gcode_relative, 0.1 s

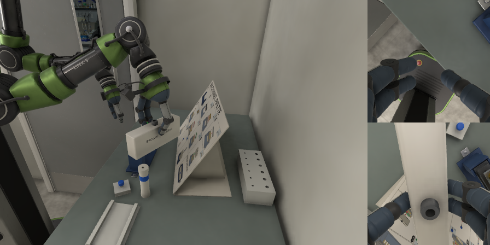R 499 -228 247, -2 2 -100, -60 80 3, 33, tips 0 -25 145, 12 25 146, -12 25 147. L 364 110 120, 11 13 -99, 37 -93 -8, 26, tips 0 22 145, 12 -21 147, -12 -21 147. Base. Camera 471 -734 533, 19 86 -47, 98 -20 2

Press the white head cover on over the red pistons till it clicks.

T1 G91 G1 X4.2 Y25.7 Z-0.3 A-0.1 B-0.1 C5.1 S17.7
T2 G91 G1 X0.0 Y0.0 Z0.0 A0.0 B0.0 C0.0 S26.0
